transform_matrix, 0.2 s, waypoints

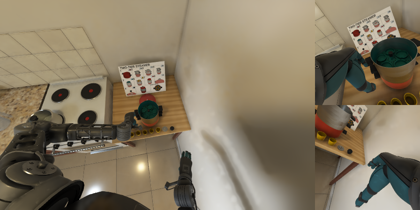R 267 -131 978, 16 -15 -98, 97 20 13, 96, tips 15 -12 123, 21 106 124, 4 106 125, -13 107 122. L 376 278 1006, 17 -10 -98, -75 -66 -7, 37, tips 15 -11 124, 15 -84 125, 6 -44 74, -10 -40 66. Base. Head 25 63. Camera 217 27 1740, 41 19 -89, 43 -90 0
right matrix: -0.180 0.970 0.162 0.267 0.968 0.204 -0.148 -0.131 -0.176 0.130 -0.976 0.978; gripper: 0.096; thumb: 0.015 -0.012 0.123; index: 0.021 0.106 0.124; middle: 0.004 0.106 0.125; ring: -0.013 0.107 0.122
left matrix: 0.643 -0.745 0.174 0.376 -0.742 -0.663 -0.095 0.278 0.187 -0.068 -0.980 1.006; gripper: 0.037; thumb: 0.015 -0.011 0.124; index: 0.015 -0.084 0.125; middle: 0.006 -0.044 0.074; ring: -0.010 -0.040 0.066
base: 0.000 0.000 0.000
head: 0.441 1.100

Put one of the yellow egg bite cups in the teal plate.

right matrix: -0.180 0.970 0.162 0.267 0.968 0.204 -0.148 -0.132 -0.177 0.130 -0.976 0.977
left matrix: 0.587 -0.806 0.072 0.344 -0.809 -0.588 0.001 0.287 0.042 -0.059 -0.997 0.960; gripper: 0.032; thumb: 0.015 -0.014 0.124; index: 0.015 -0.079 0.126; middle: 0.006 -0.043 0.075
